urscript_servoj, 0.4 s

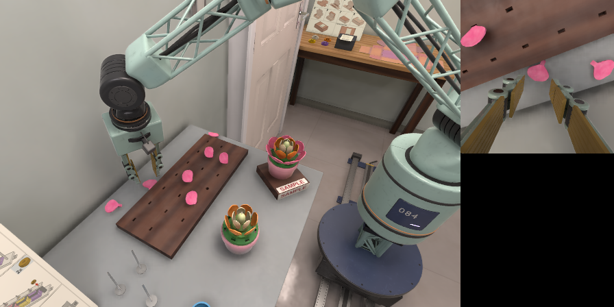R joints 54 50 74 -13 53 -106, 554 -815 49, -10 -17 -98, 87 -50 0, 50. Torso joints 7. Camera 907 -343 636, -65 -33 -68, -48 88 3
servoj([0.9360, 0.8660, 1.2854, -0.2284, 0.9266, -1.8558])
rq_move(183)
set_torso([0.007])

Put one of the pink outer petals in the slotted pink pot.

servoj([0.9336, 0.8637, 1.2987, -0.2403, 0.9068, -1.8434])
